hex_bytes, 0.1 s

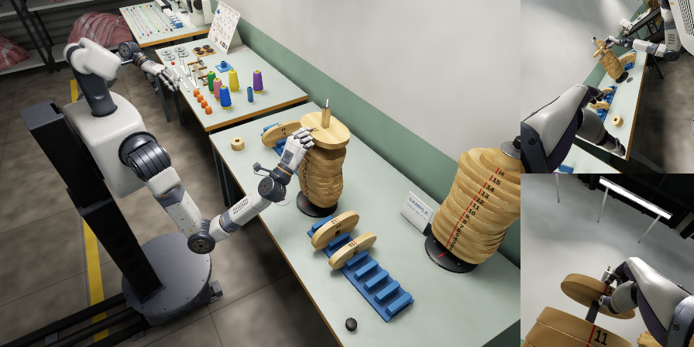R 128 628 836, 74 -2 67, -2 -100 -1, 8, tips 17 31 124, 17 62 126, 7 45 62, -10 43 56, -22 42 51. L -458 664 1252, 30 94 -17, -82 34 46, 96, tips 15 12 123, 21 -106 124, 4 -106 125, -13 -107 122, -28 -104 102. Base. Camera 998, -4 69 72, 100 6 0

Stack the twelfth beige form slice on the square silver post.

8057AA7FA800800800FFF800800800800800800800800800800800800800800800800800800800800800000800800800800800800800800800800800800800800800800800800
